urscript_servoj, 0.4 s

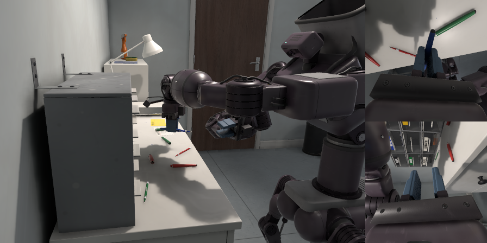R joints 77 28 -64 131 -31 -91 -38, 597 68 109, 96 28 -10, -2 -26 -96, 26. L joints 119 32 -74 76 87 -90 42, 754 -70 77, 0 0 -100, -46 -89 0, 10. Torso joints 87. Camera 910 947 392, -18 -95 -27, -98 18 2
servoj([1.3448, 0.4916, -1.1125, 2.2789, -0.5467, -1.5866, -0.6549]) # right
rq_move(186) # right
servoj([2.0814, 0.5564, -1.2970, 1.3190, 1.5143, -1.5659, 0.7397]) # left
rq_move(228) # left
set_torso([0.087])

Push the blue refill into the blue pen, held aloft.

servoj([1.3465, 0.4867, -1.1136, 2.2732, -0.5511, -1.5936, -0.6564]) # right
servoj([2.0727, 0.3922, -1.3290, 1.2285, 1.4825, -1.5247, 0.2855]) # left
rq_move(255) # left
